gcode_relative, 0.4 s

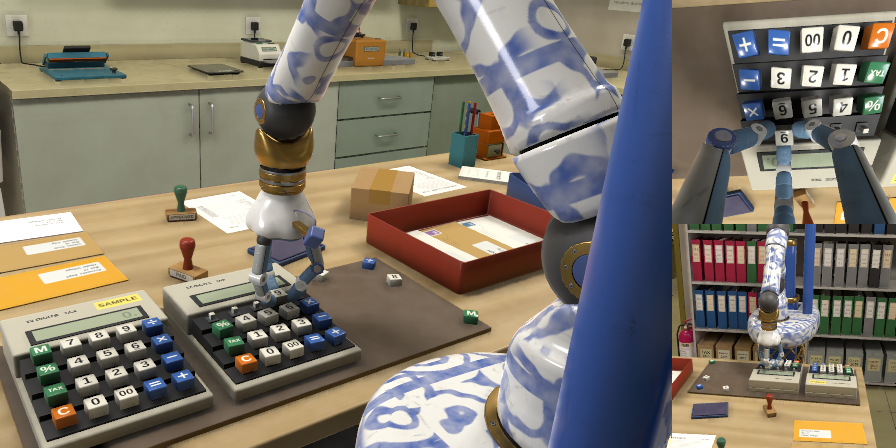R 493 87 71, 1 1 -100, 47 88 1, 21, tips 0 -20 146, 16 10 146, -14 8 145. Base. Camera -241 437 487, 80 -48 -36, -49 -87 6

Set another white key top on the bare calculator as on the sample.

G91 G1 X-0.4 Y0.0 Z2.2 A0.0 B0.0 C0.0 S28.6
M100 (thumb) 0.0 -4.5 0.1
M100 (index) 5.2 3.0 0.1
M100 (middle) -3.5 3.1 0.2
